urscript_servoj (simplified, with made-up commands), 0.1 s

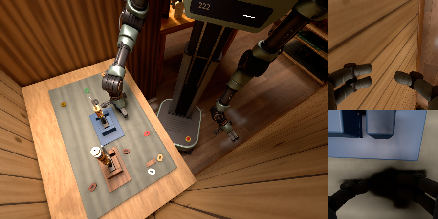R joints -21 22 95 21 -73 131, 287 -360 771, 0 0 -100, -64 -77 0, 41, tips 0 -30 129, 12 28 130, -12 29 130. L joints -8 -7 32 -85 -51 106, 200 332 633, 18 71 -69, -77 -33 -54, 33, tips 0 26 130, 12 -24 131, -12 -24 131. Torso joints 862. Base. Camera 646 -92 1547, -49 -4 -87, -24 97 9
right: servoj([-0.3656, 0.3831, 1.6497, 0.3706, -1.2749, 2.2943])
right: rq_move(172)
right: set_thumb([0.000, -0.030, 0.129])
right: set_index([0.012, 0.028, 0.130])
right: set_middle([-0.012, 0.029, 0.130])
left: servoj([-0.1330, -0.1176, 0.5501, -1.4813, -0.8962, 1.8493])
left: rq_move(189)
left: set_thumb([0.000, 0.026, 0.130])
left: set_index([0.012, -0.024, 0.131])
left: set_middle([-0.012, -0.024, 0.131])
set_torso([0.862])
set_base([0.000, 0.000, 0.0000])

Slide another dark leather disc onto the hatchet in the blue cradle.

right: servoj([-0.3648, 0.3827, 1.6464, 0.3714, -1.2721, 2.2928])
right: rq_move(184)
right: set_thumb([0.000, -0.025, 0.129])
right: set_index([0.012, 0.024, 0.130])
right: set_middle([-0.012, 0.025, 0.130])
left: servoj([-0.1333, -0.1179, 0.5518, -1.4806, -0.8968, 1.8477])
left: set_thumb([0.000, 0.025, 0.129])
set_base([0.000, 0.000, 0.0003])
